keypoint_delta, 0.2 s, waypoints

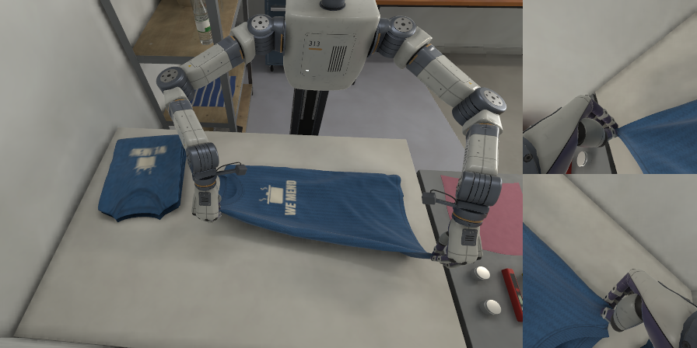R -158 756 339, 1 98 20, -7 20 -98, 0, tips 15 32 124, 21 47 124, 5 46 125, -12 47 122, -28 49 109. L 462 729 194, 0 100 1, 7 -1 100, 0, tips 15 -42 125, 22 -52 126, 4 -48 126, -12 -47 122, -28 -49 109. Base. Camera 1641, -2 84 54, 100 2 0

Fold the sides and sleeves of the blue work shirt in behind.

R499514488499500499499500499t505539481i497479489m500489494l500500500 L498519483501500498501500498t506460476i497524488m501512492l500500500 B500500500
